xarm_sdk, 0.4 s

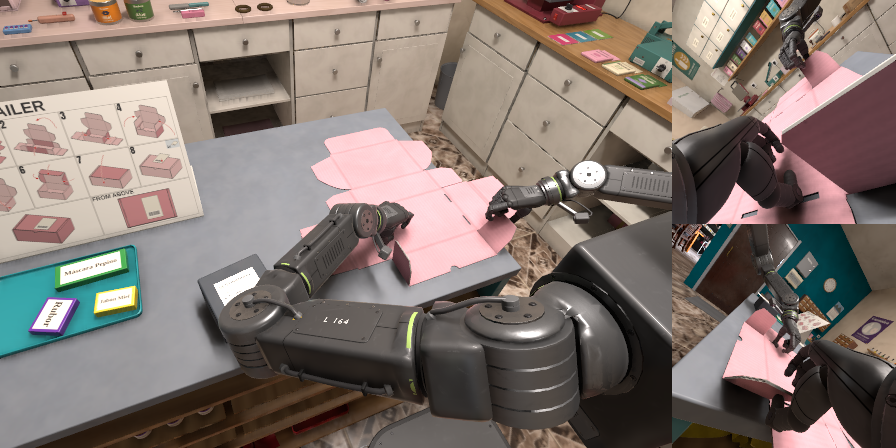R 404 -147 45, 13 41 -90, 26 87 43, 15, tips 14 20 91, 14 59 91, 5 36 63, -8 33 56, -18 33 50. L 475 59 8, 11 -31 -95, -31 89 -32, 15, tips 14 -19 90, 14 -58 92, 5 -36 63, -8 -33 55, -18 -32 50. Base. Camera 3 441 685, 60 -28 -75, -37 -93 5
right.set_servo_cartesian([403.7, -147.5, 44.9, 154.6, 0.1, 163.3])
right.set_gripper_position(162)
right.move_thumb(13.9, 19.5, 90.6)
right.move_index(14.3, 58.7, 91.2)
right.move_middle(4.8, 36.2, 62.8)
right.move_ring(-8.4, 33.5, 55.9)
right.move_little(-18.3, 33.2, 50.2)
left.set_servo_cartesian([475.5, 58.9, 8.0, -161.1, 0.2, -160.7])
left.set_gripper_position(163)
left.move_thumb(14.3, -19.3, 90.3)
left.move_index(14.5, -58.4, 91.6)
left.move_middle(4.8, -36.2, 62.8)
left.move_ring(-8.5, -33.3, 55.1)
left.move_little(-17.9, -32.5, 49.8)
base.move(0.0, 0.0, 0.0)

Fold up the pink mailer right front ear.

right.set_servo_cartesian([404.0, -100.7, 53.9, 158.6, 0.2, 163.3])
right.set_gripper_position(148)
right.move_thumb(14.0, 21.2, 90.0)
right.move_index(13.5, 58.4, 91.8)
right.move_middle(4.8, 36.2, 62.9)
right.move_ring(-8.5, 34.2, 55.5)
right.move_little(-18.1, 33.3, 50.2)
left.set_servo_cartesian([474.6, 57.2, 0.5, -160.0, -0.1, -160.9])
left.set_gripper_position(168)
left.move_thumb(13.3, -19.2, 90.4)
left.move_index(14.5, -58.5, 91.7)
left.move_middle(4.8, -36.2, 62.9)
left.move_ring(-8.5, -33.4, 54.9)
left.move_little(-17.2, -32.5, 50.3)
base.move(0.0, -0.2, 0.0)
